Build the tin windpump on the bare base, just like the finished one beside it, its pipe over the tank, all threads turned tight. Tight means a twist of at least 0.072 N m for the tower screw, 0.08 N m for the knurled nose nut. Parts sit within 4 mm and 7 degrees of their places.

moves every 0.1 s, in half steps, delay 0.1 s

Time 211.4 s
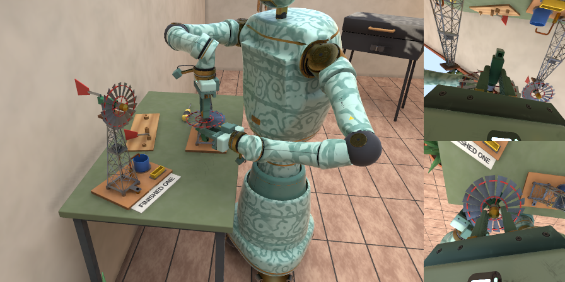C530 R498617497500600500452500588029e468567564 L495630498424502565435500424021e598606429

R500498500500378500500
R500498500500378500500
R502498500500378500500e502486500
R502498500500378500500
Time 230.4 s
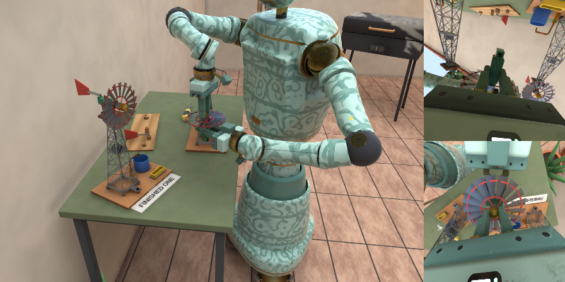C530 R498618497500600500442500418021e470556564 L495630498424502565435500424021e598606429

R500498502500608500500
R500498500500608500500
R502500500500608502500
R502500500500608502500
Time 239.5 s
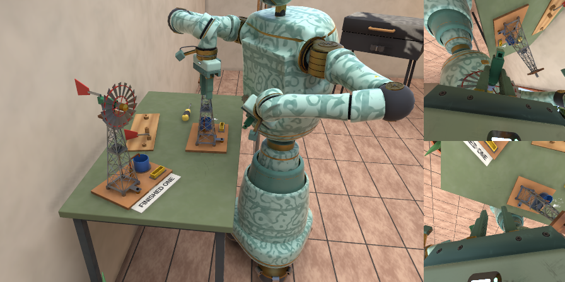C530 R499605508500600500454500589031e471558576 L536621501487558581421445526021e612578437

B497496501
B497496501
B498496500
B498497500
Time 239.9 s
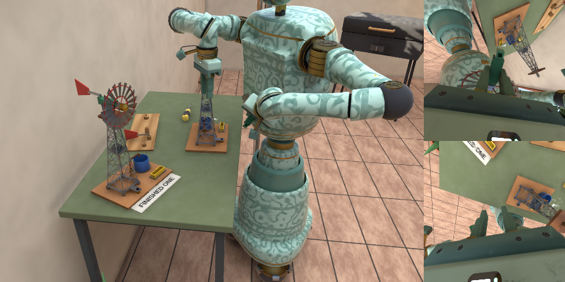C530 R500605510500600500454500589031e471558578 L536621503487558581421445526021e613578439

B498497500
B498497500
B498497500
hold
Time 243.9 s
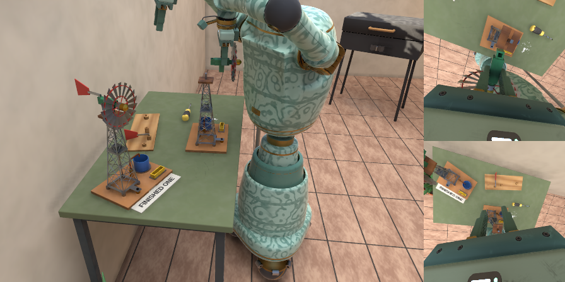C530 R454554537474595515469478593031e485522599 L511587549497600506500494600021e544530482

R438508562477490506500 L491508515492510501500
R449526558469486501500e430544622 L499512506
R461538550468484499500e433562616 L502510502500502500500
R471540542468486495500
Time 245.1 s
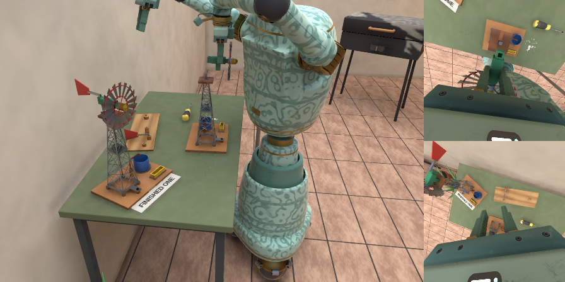C530 R438562556475594478456510589031e467538634 L509589552497600500507500600021e542529486

L484500501
L467502504498500498500
L455502504499500496500
L455506504
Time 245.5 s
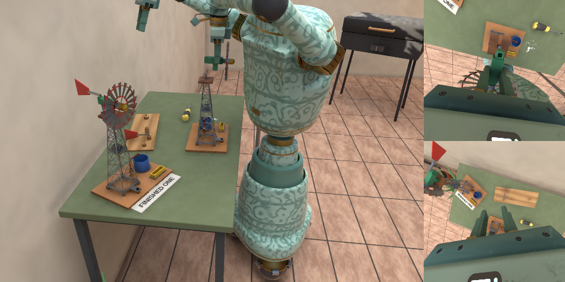C530 R438562555475594478456509590031e467537634 L504590552499600499507501600021e539530489

L463508504
L479508503500502500500
L494504501
hold
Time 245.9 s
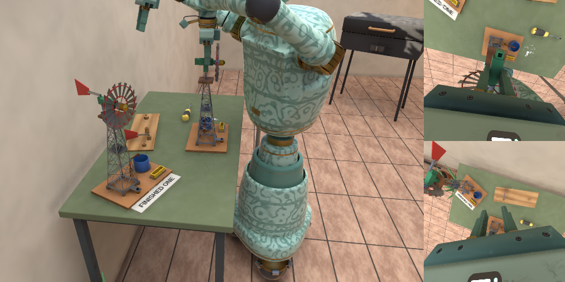C530 R438562555475594478456509590031e467537634 L497592553500600499508501600021e537532492

L500500500
hold
hold
hold
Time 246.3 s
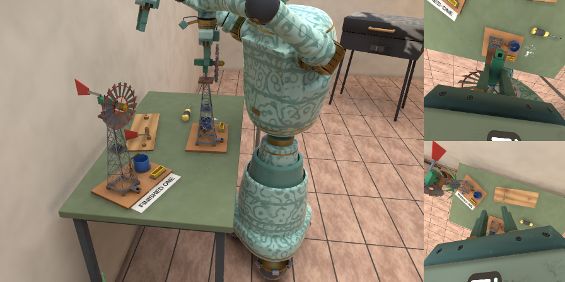C530 R438562555475594478456510590031e467537634 L497592553500600499508501600021e536532492

hold
hold
L502498500
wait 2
L502498500
L502500502
L504502503
L504504503
L504504501
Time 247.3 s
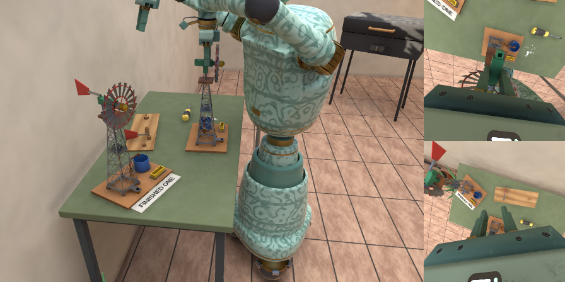C530 R438562556475594478456510590031e467538634 L497593553500600499508501600021e536532492

L502504500
L502504500
L502506500
hold
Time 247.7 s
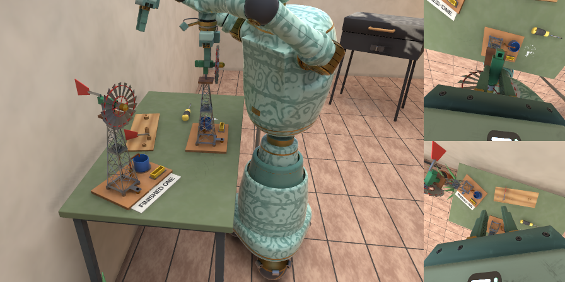C530 R438562556475594478456510590031e467537634 L497594553500600499508501600021e536533491

hold
hold
L500502500
L500506500
L502512500
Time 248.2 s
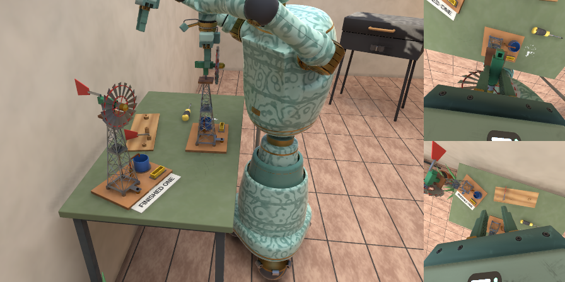C530 R438562556475594478456510590031e467537634 L497595553500600499508501600021e536533491

L502516500
L500516500
L500512500
L500508500
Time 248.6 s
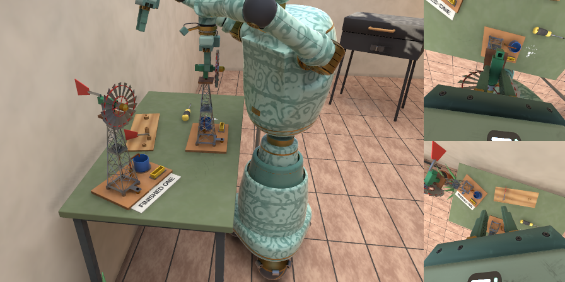C530 R438562555475594478456510590031e467538634 L497598553500600499508501600021e535535491

L500504500
hold
hold
L502500500500500502500
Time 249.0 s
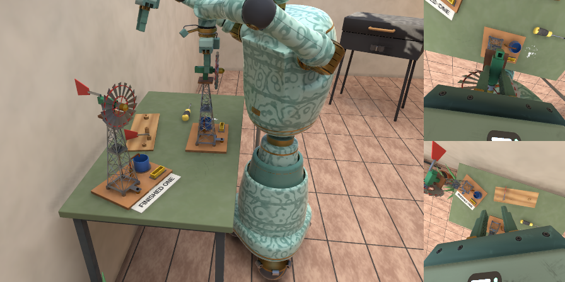C530 R438562556475594478456510590031e467537634 L497599553500600500508500600021e534535491

L502500500499500504500
L502500500501500508500
L504500501500500510500
L504500499501500508500
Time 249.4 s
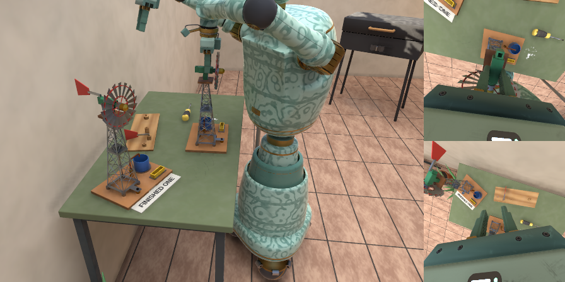C530 R438562556475594478456510589031e467538634 L497599553495600500508500600021e535535490

L502502498501500506511
hold
L500498500500500502500
L502492500
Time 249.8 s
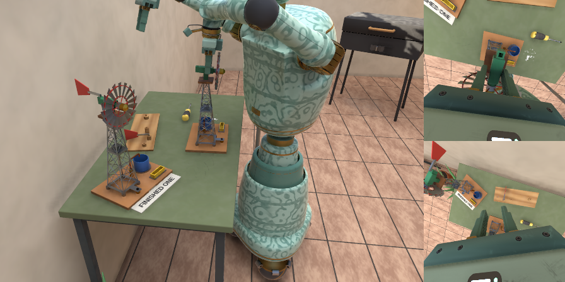C530 R438563555475594478456510590031e467538634 L498599553492600500508500600032e536535489

L504484501
L504472501
L504460501
L504448501
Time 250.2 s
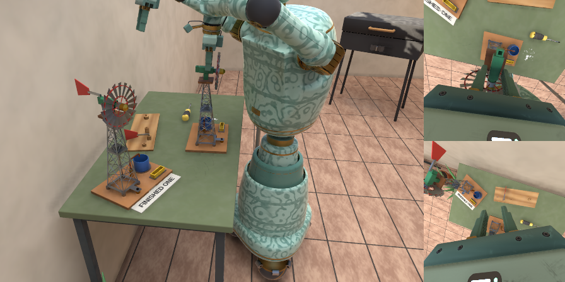C530 R438562555475594478456510590031e467538634 L498594553492600500508500600032e538532489

L504442501
L504440501
L504442501
L504448501
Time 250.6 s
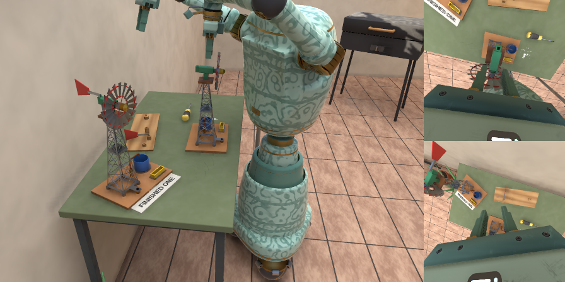C530 R438562555475594478456510590031e467537634 L499582553492600500508500600032e541527490

L502454500
L502468500
L500480500
L500490500
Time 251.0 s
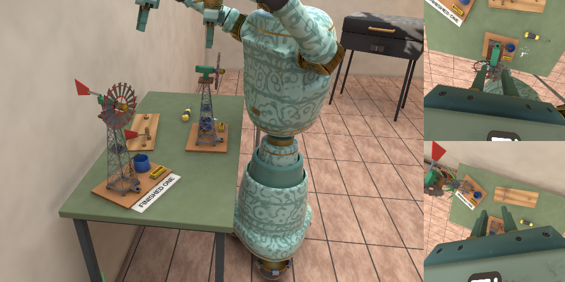C530 R438562556475594478456510590031e467538634 L499575553492600500508500600032e544524492

hold
hold
R500510500502490500500 L504500489
R498526498506478501500 L506502475
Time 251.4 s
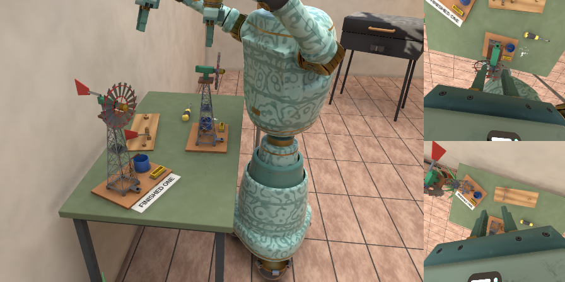C530 R438563556476594478454509588031e467538634 L499574552492600500508501600032e544523491

R496550497513460504500 L510502451
R496570497519444507497 L514502429500500498500
R496586499521430506500 L517502414501500496500
R494594499521424506500 L518504406499500496500
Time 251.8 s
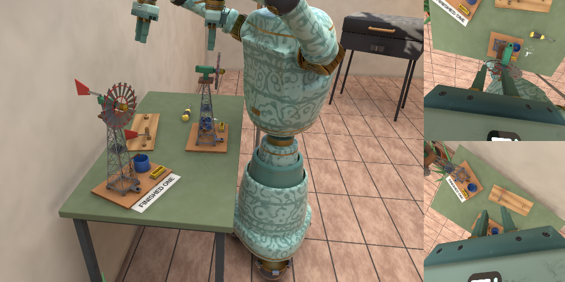C530 R437577555480596481424497565028e464543634 L501575539493600501508500600032e550525481

R492598499521422506500 L519504404499500496500
R494598499519420505500 L520502406499500496500
R494598499520420503500 L520502410
R494598499518420503500 L518502420498500498500e549506464
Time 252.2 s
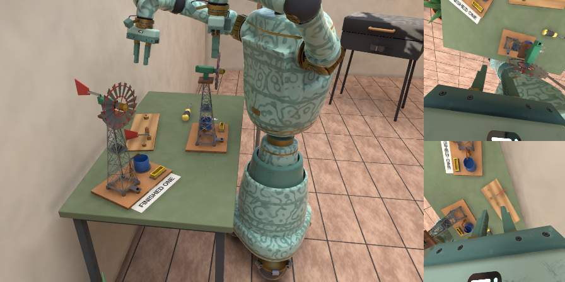C530 R435598555486598485401488512028e461551633 L505576519495600501508500600032e561528469

R494598499516418503500 L512502441498500498500
R492600501514418500497 L508500465
R491600503514420500500 L503500484
R494600501512420500500
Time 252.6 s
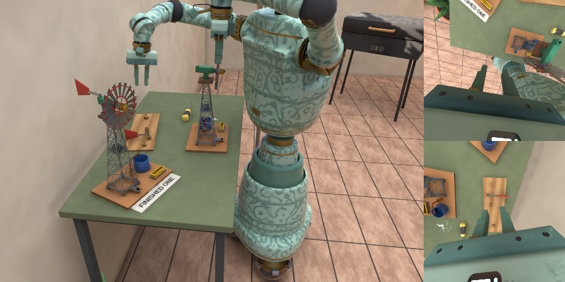C530 R433619554493599490412489454025e458560629 L507576510496600500508500600032e566529465

R494602501510418500500
R494602501511418498500 L502498500
R493604503509418497500
R493602503507418495500
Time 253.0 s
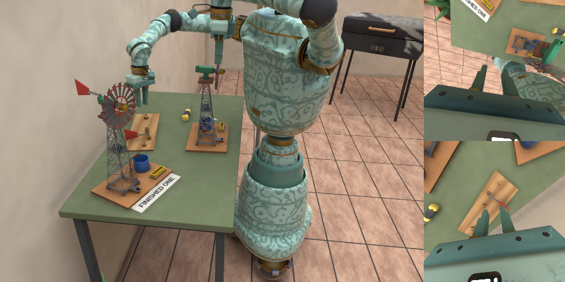C530 R432641554499600495453495412025e457570624 L507576510496600500508500600032e566529465

R493596503507422495500
R495586503505432497500
R497564504502450498500
R499540504500468498500
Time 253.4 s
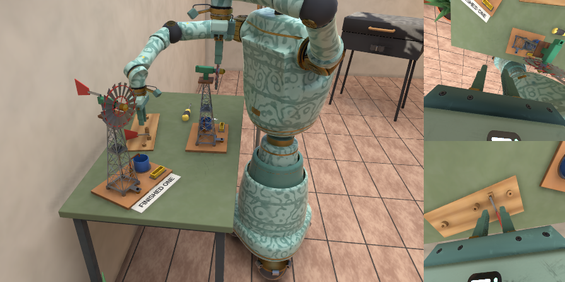C530 R431659555504600499500499400025e458579617 L507576510496600500508501600032e566529465

R498516502500484500500
R500504500
hold
hold
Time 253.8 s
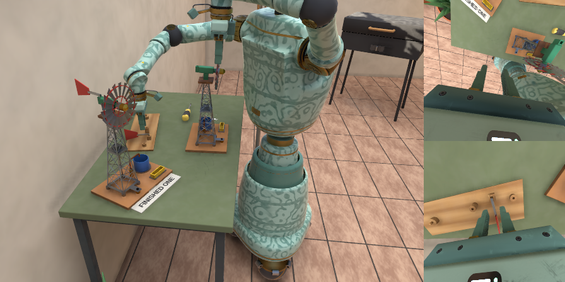C530 R430662555504600499507499400025e458581617 L507576510496600500508500600032e566529465

hold
R504504501
R508512501502502500500
R511522504504502499500
R512530502504502499500
